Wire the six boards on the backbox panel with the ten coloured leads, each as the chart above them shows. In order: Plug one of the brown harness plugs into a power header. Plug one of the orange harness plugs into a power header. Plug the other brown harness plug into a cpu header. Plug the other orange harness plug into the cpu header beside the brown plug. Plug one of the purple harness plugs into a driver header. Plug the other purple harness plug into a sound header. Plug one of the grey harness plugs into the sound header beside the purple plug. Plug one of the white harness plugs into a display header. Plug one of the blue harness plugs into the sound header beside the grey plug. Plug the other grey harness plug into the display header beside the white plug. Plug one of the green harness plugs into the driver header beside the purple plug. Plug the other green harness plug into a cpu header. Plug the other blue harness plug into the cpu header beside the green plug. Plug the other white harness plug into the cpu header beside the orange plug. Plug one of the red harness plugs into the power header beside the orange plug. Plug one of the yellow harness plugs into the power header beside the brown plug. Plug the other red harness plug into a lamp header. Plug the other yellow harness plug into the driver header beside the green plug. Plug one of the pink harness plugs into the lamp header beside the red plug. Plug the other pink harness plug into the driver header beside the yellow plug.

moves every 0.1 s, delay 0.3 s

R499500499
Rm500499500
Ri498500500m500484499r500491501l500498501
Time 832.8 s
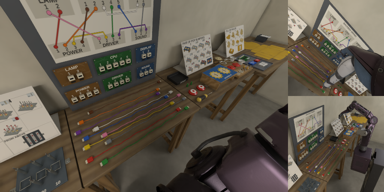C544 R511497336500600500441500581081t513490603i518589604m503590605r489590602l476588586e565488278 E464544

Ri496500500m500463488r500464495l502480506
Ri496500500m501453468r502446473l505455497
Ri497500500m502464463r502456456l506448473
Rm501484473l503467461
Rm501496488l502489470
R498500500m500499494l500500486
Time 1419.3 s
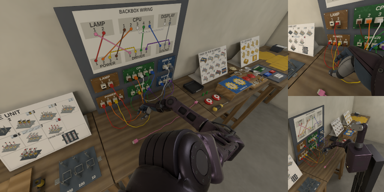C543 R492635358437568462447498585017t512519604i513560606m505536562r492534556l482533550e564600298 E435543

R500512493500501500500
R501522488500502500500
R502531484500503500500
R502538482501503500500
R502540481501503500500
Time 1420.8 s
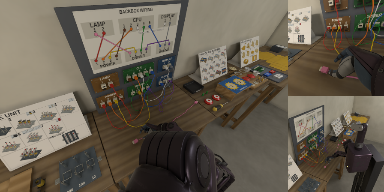C543 R494665344434568468454497589017t512519604i513560606m505536562r492534556l482533550e556614280 E435543

R493503498501500500500
R488506495
R482510492
R480513491
R485515493
R493515496
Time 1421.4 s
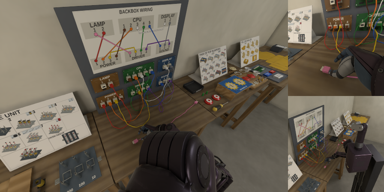C543 R490668342434568469454496589017t512519604i513560606m505536562r492534556l482533550e554615279 E435543

R497512499501501500500
R499508499
R499504499
hold
hold
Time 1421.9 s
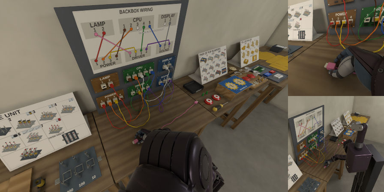C543 R486675341433568470455495589017t512519604i513560606m505536562r492534556l482533550e549619278 E435543

Rt499505500i500493499
hold
Ri500494500
Rt499504500i501496500
Rt499504500i501496500
Rt499503499i501496499
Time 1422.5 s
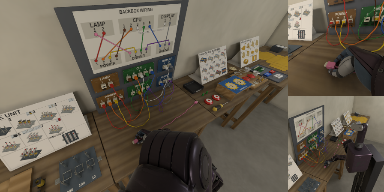C543 R486675341433568470455495589010t514522604i513554605m505536562r492534556l482533550e548619278 E435543

Rt499510497i501490497m500500498r500500498l500500498
Rt500517494i502484493m500500497l501500498
Rt500512496i501489496r500500497
Rt500507498i501494498m500500497l501500498
Rr500500498
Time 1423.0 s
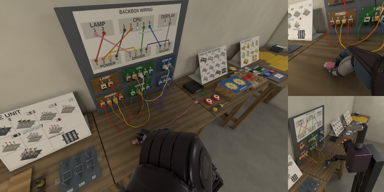C543 R486675341433568470455495589008t514524604i513552605m505536561r492534555l482533549e548619278 E435543

Rm500500497r500500498l500500498
Rr500500498l500500498
R499499500t500509498i501492498m500500497r500500498
R499496500t500510497i502490497r500500498l500500498
R499491500t500511497m500500498r500500498l500501498
R500483500500503499500i502489497m500501498
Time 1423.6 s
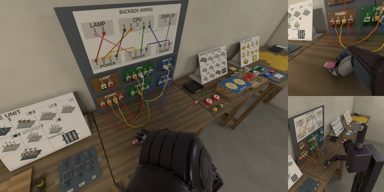C543 R486675341433568470455495589008t514524604i513552605m505536557r492534551l482533546e548619278 E435543

R502476500499507499500r500501498
R504471501499511500500
R505469502500514500500
R505468502500517500500
R505469503499518500500e507495480
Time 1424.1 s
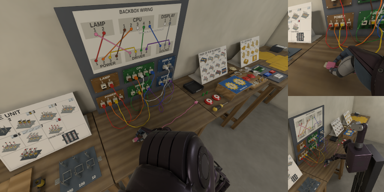C543 R487667341432569474461496592008t513524604i514552605m505537553r492534548l482534544e555615275 E435543

R503474509499518500500t502512497i501488496m500500499r499501499l500501499e495504483
R501481517500519500500t502510497i501489496e481515485
R499490524500519499500e468522491
R498496529499519499500r500501500e460525498
R496499531499519499500t501514496i502488496e455524504
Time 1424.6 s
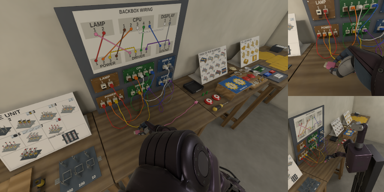C543 R490651346428569496492497600008t513524604i513552605m505537553r492535547l482534543e555615266 E435543

R496499532499518499500t501516495i502485495e453522508
R496499531499518499500t502519494i503483494e453518511
R496500531500519499500t502521493i504481492
R495499532500519499500t502523491i504478490
R495499532499518499500t502523491i502476489
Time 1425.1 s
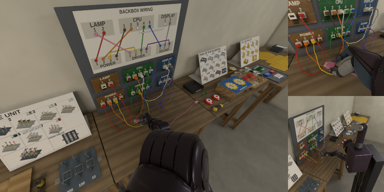C543 R490649364432570521529499596008t514524604i513552605m505537552r492536547l482535543e532627267 E435543

R496499532499518499500t504523491
R496499532500519498500t505523491
R495499533500519498500
R495499532500518499500
R496499533500518499500
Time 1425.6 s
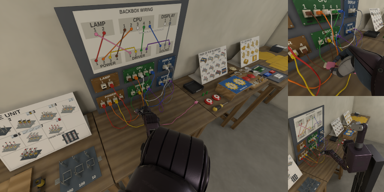C543 R489649380442571540557500582007t513525604i515551605m505537552r492536547l482535543e507630278 E435543

R496499533499519499500
R495499532499518498500
R493499530500515498500
R492500527500511499500t501525490i503475488e481480531
R491501525500507500500e490483529
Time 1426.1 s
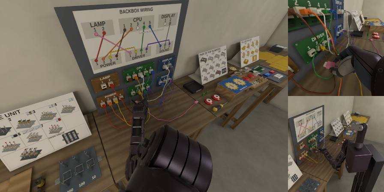C543 R488649398460572556581500559007t514525604i515551605m505537552r492536547l482535543e484622293 E435543

R491502520e496486524
R491503516500501499500t502523491i503478490e499489520
R493502511t501516495i502484494
R495501506t501512497i501488496
R498500502
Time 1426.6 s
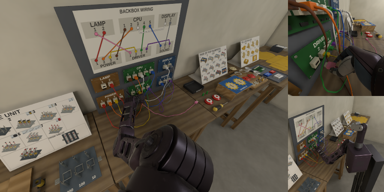C543 R484650412469573561589499546007t513525604i513551605m505537552r492536547l482535543e478614307 E435543

hold
hold
hold
hold
hold
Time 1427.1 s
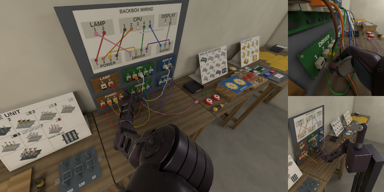C543 R482651415470573561589498546008t512524605i513552605m505537552r492536547l482535543e478612309 E435543

hold
R501498499
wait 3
R500499500500503502500
R499498501500505503500
R498498501500505503500
R498498501499505503500
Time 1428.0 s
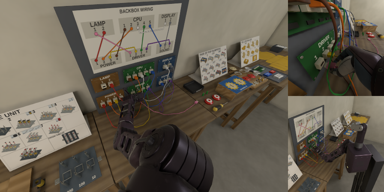C543 R482650415470573561589499545008t512524605i513552605m505537552r492536547l482535543e478612310 E435543

R499499502
R499499502
R498499501
R498499501
R499499501501500501500
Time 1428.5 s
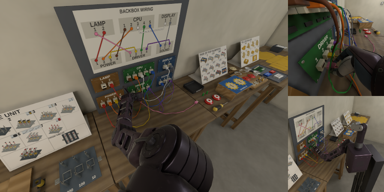C543 R482650417471572563592504538008t512524605i513552605m505537552r492536547l482535543e477609312 E435543

R499500501502500502500
R499499501499500501500
R499498502496500499500t503515496i502485495
R499498502498500499500t503518495i503483494
R498499501501500501500t504520493i504480492
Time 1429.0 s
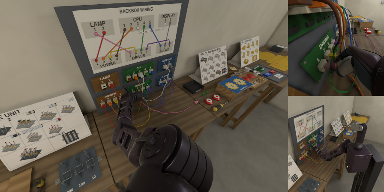C543 R481650418470571564592505538008t511524604i513552605m505537552r492536547l482535543e477609314 E435543

Rt505522492i504478491
R498500501t505524491i501476489
Rt505523490i497475488
Rt506521492i502477490
Rt507523491i504475489
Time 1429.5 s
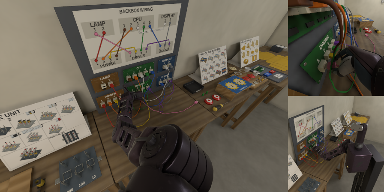C543 R481650418470572562592506538005t509527604i518552606m505537552r492536547l482535543e476608315 E435543

Rt508524491i504474488
hold
hold
hold
hold
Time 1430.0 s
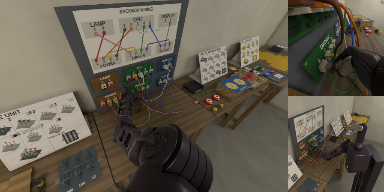C543 R481650418470572563592506538006t507526604i513552605m505537552r492536547l482535543e477608315 E435543

hold
R497501499503504501500t508529488i506470485
R496502498505508502500t508532485i506468482
R496500499501506500500t509532485i507467482
R496498500496503498500
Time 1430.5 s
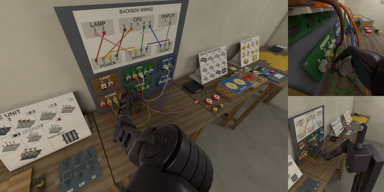C543 R481650418470572563593505538006t508526604i513552605m505537552r492536547l482535543e476608315 E435543

R497497501494501497500
R497498501495500498500
R497500501500500501500
R498503500506501503500
R498505499509500505500
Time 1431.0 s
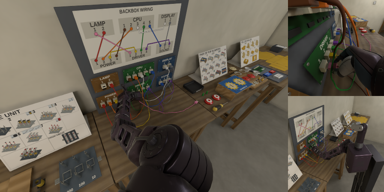C543 R480650418476574563595505530006t507526604i513552606m505537552r492536547l482535543e475605317 E435543

R498504500508500505500
R497501501500500501500
R496497502492500496500
R495494503488500494500
R495495503489500494500
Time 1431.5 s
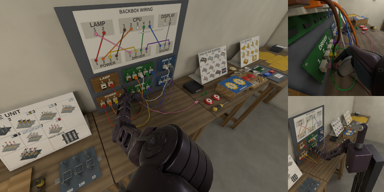C543 R479651419473566570595508530005t507527604i513552606m505537552r492536547l482535543e476608315 E435543

R496499502498500499500
R496503501506500504500
R497504500506500504500
hold
hold
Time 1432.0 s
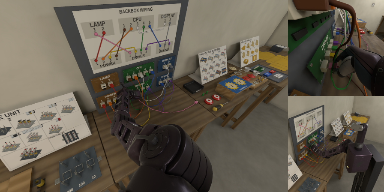C543 R479649419477575562596505528005t506527603i513552606m505537552r492536547l482535543e475604318 E435543

hold
hold
R498501500501498499500t510535482i508463478
R500501500502497499500t511537480i509462476
R500503499504498501500i509461475
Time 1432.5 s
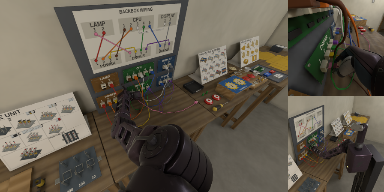C543 R479650419476572565596507528005t506527603i513552606m505537552r492536547l482535543e475605318 E435543

R499504499506499503500t511537479
R498504500507500504500
R498503500505500504500
R497499501498500500500
R496496502490500495500
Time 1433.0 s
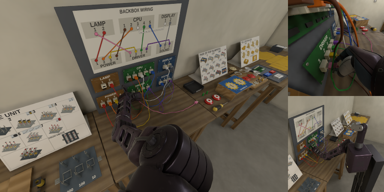C543 R480651419473567569595507531005t507528603i513552606m505537552r492536547l482535543e477608315 E435543

R496493503487500492500
R496494504488500493500
R497499502497500498500
R498503500506500504500
R498504499507500505500
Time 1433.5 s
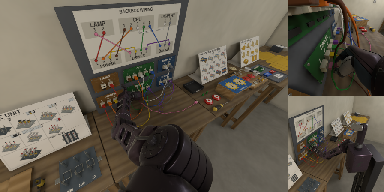C543 R479649419477576561595505529004t505529603i513553606m505537552r492536547l482535543e475603319 E435543

hold
hold
hold
R498501499501500499500
R498502498
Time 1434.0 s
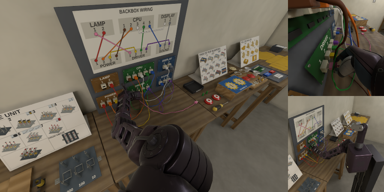C543 R479650419475572565595507529003t505530602i513554606m505537552r492536547l482535543e476605318 E435543

R498503497504500500500
R498504498506500503500
R498504499507500504500
R498503499505500504500
R497500500498500500500
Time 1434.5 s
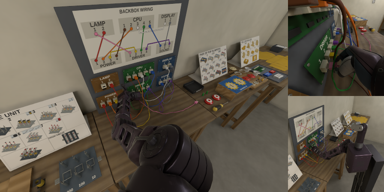C543 R479650418475569568596506529003t505530602i513554606m505537552r492536547l482535543e476607315 E435543

R496496502490500495500
R495494503486500492500
R495494503487500493500
R496499501497500499500
R498504500507500504500
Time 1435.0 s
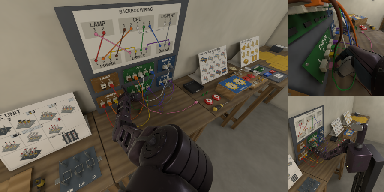C543 R479650419476572565596506528003t505530602i513554606m505537552r492536547l482535543e476605318 E435543

R498505499507500504500
R497502500503500502500
hold
hold
R499500499t512528486i507462479
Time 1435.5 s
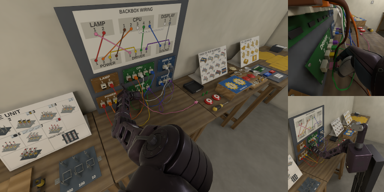C543 R479650419477572565596507527003t504531602i513555606m505537552r492536547l482535543e476605318 E435543

R501499496500500500500t511525489i506466483
R503500494t510522491i505469486
R504500492t509521492i504471487e496503493
R505499491t509519494i503476491
R505498490t509512497i501485495m500501500
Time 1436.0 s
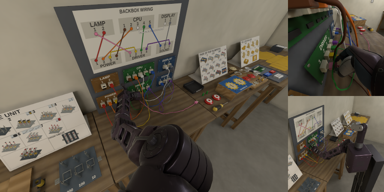C543 R480650417476572565596507527004t505528603i514553606m505537552r492536547l482535543e476606315 E435543

R506499490t509510498i501487496
R505499491i501488496
Ri501488496
Rt504512497
hold
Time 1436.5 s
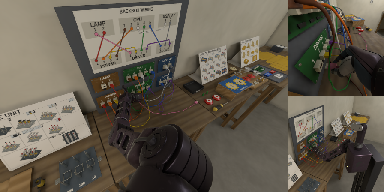C543 R483650413476572565596507527008t509524605i514551606m505538552r492536547l482535543e474609310 E435543

Rt502512497
Rt503512497m500499501
Rl500500501
R500499498
R502499495
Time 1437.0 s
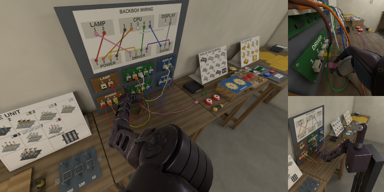C543 R483650413477572565596507527008t511524605i513552606m505538553r492536547l482535543e474609310 E435543

R504499491
R508499486500499500500
R510499481500497500500
R511499477501493500500
R511498476501489500500
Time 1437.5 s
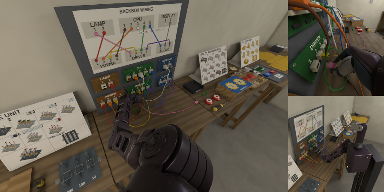C543 R484650410476572565596507528008t511524605i513552606m505537553r491536547l481535543e473611307 E435543

R511497476501485500500
R510496477501482500500
R509497477501481500500
R508497477501481500500t502514497i502487496
R508497476501482500500t502516496i502485495
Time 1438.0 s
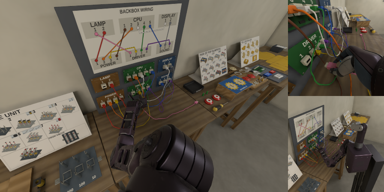C543 R490649398462571559587506548008t511524605i513552606m505537553r491536547l481535543e480621293 E435543

R508497477501482500500t503518495i503483494m500501500
R505500477501481500500t503519494i504481493l500500499
R503503478501481500500t503520493i504479492
R501506478501481500500t503521492i502479491
R498508478501481500500t504521493
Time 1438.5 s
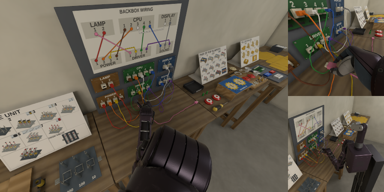C543 R493648385445571544566505575008t511525605i514551606m505538553r491536547l481535543e501629281 E435543

R497510478501481500500t505521493
R496511479501481500500
R496511479501481500500t508520493i497479491
R496510479501482500500
R496510479501482500500t510520493e543487501
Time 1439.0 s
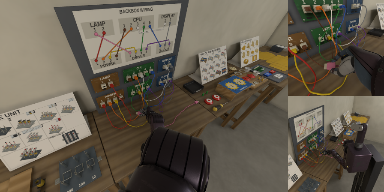C543 R492653373434571524536502593006t509526604i520550606m505538553r491536547l481535542e522629274 E435543

R496510479501481500500t509519494i500481492e549481507
R496511478501481500500t507521493i502479492e548478512
R496511478500481500500t503521493
R496511479500481500500t500521493i504480492
R495510479501482500500t498521493
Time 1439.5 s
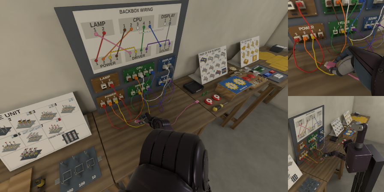C543 R489658361429571502503500600008t517525605i513551606m505538553r491536547l481535542e545621275 E435543

R495510479501482500500t498518494i503482493
R495510479501481500500t498513496i499486495m500500499
R494510479501481500500t501511497i499488496
R494510480501482499500m500499500
R495511483500485500500l501500501
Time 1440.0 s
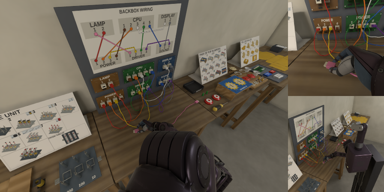C543 R488665348434571477465499594008t513524605i513552606m505538553r491536547l481535542e555614281 E435543

R496512486500488500500m500500501
R497514492500493500500
R498514496
R499511498
R499507499t500509498i501491497
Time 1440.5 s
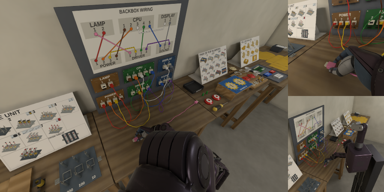C543 R486672341440571464446498584008t514524605i513552606m505538553r491536547l482535543e553615283 E435543

R499504500t500503499i500497499
Rt500499500i500501500
Rt500497500i500503500
Rt501496500i500505500
Rt500490499i500512499m500499504r500498502l500499501
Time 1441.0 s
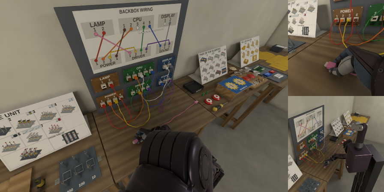C543 R486675341440571463446498584010t513523605i513552606m505538553r491536547l482535543e551617283 E435543

Rt499494499i499509499m500500504r500499503l500498505
Rt499498499i500505499m500499506r500498506
Rt499501500m500500505l500499503
Ri500499500r500500503l501500501
R499499499m500500503r500500502l501500501
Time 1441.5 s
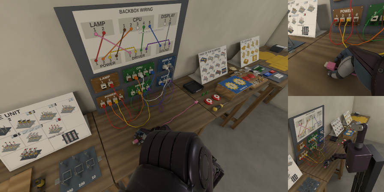C543 R486675341440571464447498585022t513515604i513563605m505537559r492534552l482533547e551617283 E435543

R499495499r500500502
R500489500l500500502
R505483503500500501500
R511480507499500502500
R516483510498500503500
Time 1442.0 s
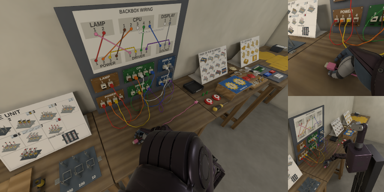C543 R486672341440572464447498585021t513516605i513562605m505537562r492534555l482533549e552616283 E435543

R517488511498499503500
R510494507
hold
hold
R499500499
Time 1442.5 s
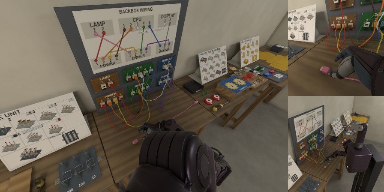C543 R493665345438568461446498584021t513516605i513562605m505537562r492534555l482533550e556612285 E435543

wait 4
R498500500
hold
R498501500
hold
hold
